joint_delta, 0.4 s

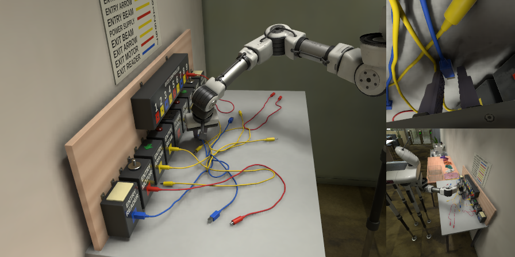R joints 42 100 -108 101 70 -89 125, 798 -52 18, 24 -48 -85, 90 44 0, 20. Torso joints 638. Base. Camera 515 1052 643, 24 -85 -47, -97 -23 -8

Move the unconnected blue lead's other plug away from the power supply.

R495498502507501494511500 B500500500
